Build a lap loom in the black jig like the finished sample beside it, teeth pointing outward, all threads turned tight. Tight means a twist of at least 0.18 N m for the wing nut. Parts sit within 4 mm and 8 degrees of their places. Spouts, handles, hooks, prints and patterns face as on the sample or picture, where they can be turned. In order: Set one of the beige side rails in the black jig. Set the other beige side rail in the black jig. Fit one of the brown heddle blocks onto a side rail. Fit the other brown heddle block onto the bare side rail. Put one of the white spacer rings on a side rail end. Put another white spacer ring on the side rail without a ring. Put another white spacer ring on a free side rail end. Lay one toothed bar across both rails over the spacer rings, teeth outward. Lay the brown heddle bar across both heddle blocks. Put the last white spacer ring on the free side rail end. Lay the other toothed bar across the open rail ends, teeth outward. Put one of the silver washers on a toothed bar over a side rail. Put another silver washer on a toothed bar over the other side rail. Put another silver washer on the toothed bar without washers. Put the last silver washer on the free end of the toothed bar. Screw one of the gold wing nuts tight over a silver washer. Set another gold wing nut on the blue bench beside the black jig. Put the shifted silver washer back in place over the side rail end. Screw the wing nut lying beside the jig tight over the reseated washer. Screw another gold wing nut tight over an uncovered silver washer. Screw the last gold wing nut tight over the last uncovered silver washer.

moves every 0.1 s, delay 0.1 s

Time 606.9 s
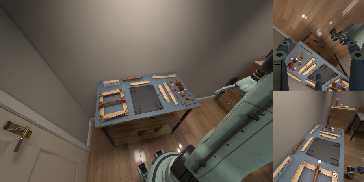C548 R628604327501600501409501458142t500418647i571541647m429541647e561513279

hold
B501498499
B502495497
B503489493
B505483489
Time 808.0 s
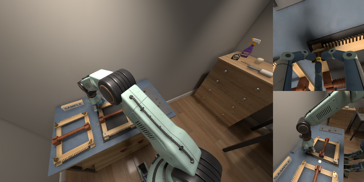C548 R423666357500600500594500465023t500481632i518508632m483510632e483562310

R500500500500453500500t500495501i504504501
R500500500500448500500i499501501
R500500500500447500500
R500500500500446500500
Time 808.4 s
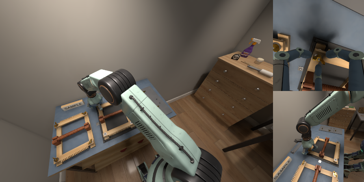C548 R423666357500600501594500533039t500472633i524514632m476513632e483562309

R500500500500446500500
R500500500500447500500
R500500500499445500500
R500500500499445500500
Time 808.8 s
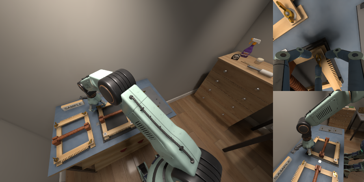C548 R423666357500600501541499591039t500473633i523514633m476513632e483561309

R500500500500447500500
R500500500500447500500
R500500500500447500500
R500500501500446500500
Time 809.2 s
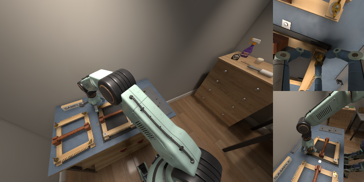C548 R423666357499600501464499593039t500473633i523514633m476513632e483561309

R500500500500445500500
R500500500500446499500
R500500500500447499500
R500500500499446500500
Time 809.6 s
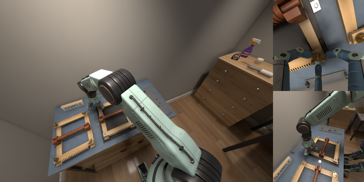C548 R423666357500600501408499538039t500473633i523514633m476513632e483561309

R500500500499446500500
R500500500500446500500
R500500500500446500500
R500500500500446500500
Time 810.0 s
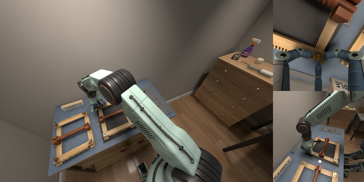C548 R423666357499600501408500460039t500473633i523514633m476513632e483562309

R500500500500446500500
R500500500500446500500
R500500500500446500500
R500500500500446500500
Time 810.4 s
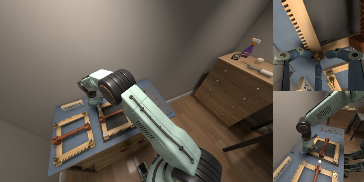C548 R423666357499600501466500406039t500473633i523514633m476513632e483562310

R500500500500450500500
R500500500500469500500
R500500500500489500500
hold
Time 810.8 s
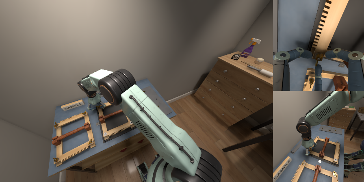C548 R423666357499600501523501403039t500473633i523514633m476513632e483562310

hold
R500500500500497500500t500506500i496497500m504498500
R501500500500494500500
R501500500500493500500i496497500m504498500
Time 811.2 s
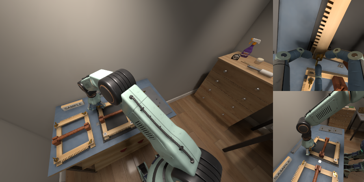C548 R423666357499600501526501403034t500476633i522513633m478512633e483562310

R501500500500494500500t500503500i496497500m504498500
Rt500502500i496498500m504498500
R500500500500501500500t500503500i495498500m504498500
R500500501500504500500t500504500i495498500m504498500
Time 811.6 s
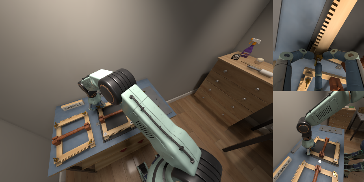C548 R423666357499600501532501405024t500480633i517510633m482510633e483561310

R500500501500507500500t500504500i495497500m504498500
R500500500500516500500t500504500i495497500m504498500
R500500500500526500500t500504500i495497500m504497500
R500500500500538500500t500504500i495497500m504497500
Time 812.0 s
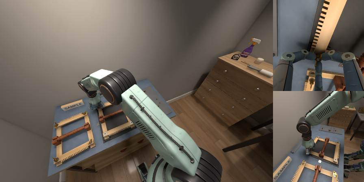C548 R423666357499600500515501401014t500484633i512507633m486509633e483561310

R500500500500548500500t500505499i495497499m504496499
R500500500500553500500t500499499i500499499m505496499
R500501501500555500500t500499499m505495499
R500501501500555500500m505495499
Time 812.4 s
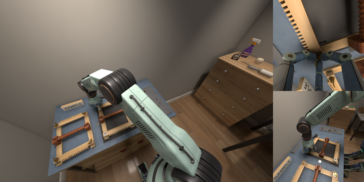C548 R423665357499600501447500415011t500486633i510506634m489508634e483561310

R500501501500555500500t500504499i496498498m501497498
R500501500500555500500t500507497i492496496m503496496
R501501500500555500500t500509495i490495494m506493493
R501500500500555500500
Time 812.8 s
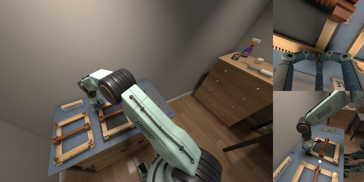C548 R423666357499600501402499481008t500486633i509506633m491508633e483561309

R501500500500555500500
R501500500500555500500
R501500500500554500500
R501500500500554500500
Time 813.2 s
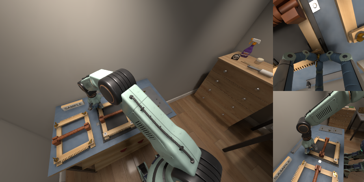C548 R423666357500600501419499558008t500487633i508506633m491508633e483561309

R501500500500554500500
R501500499500555500500
R501500499500555500500
R501500499500554500500i493494494m506491493
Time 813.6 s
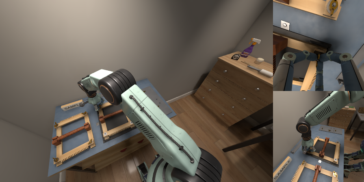C548 R423666357500600500487500599008t500487633i509506633m491509633e483562310

R501500499501554500500
R501500499501555500500
R501500498500554500500
R500499499500555500500
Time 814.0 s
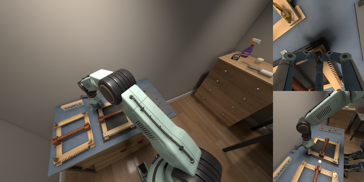C548 R423666357499600501562500578008t500487633i509506633m491509633e483562310

R500499499500555500500
R500500499501554500500
R500500499500555500500m505490494
R500499499500555500500
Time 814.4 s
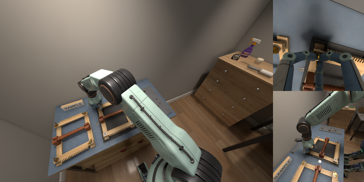C548 R423666357499600501600501508008t500487633i509505633m491508633e483561310

R500500500500550500500
R499500500500532500500
R499499500500512500500
Rt500505497i495496497m502492496
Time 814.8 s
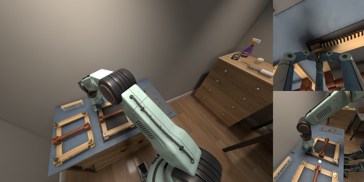C548 R423666357499600500588501452008t500486633i509505633m491508633e483561310

Ri495495496m503491495
Rt500506496i494495496
R500500500t500507495i494494495m504491494
Rt500506496i495495496m505494495
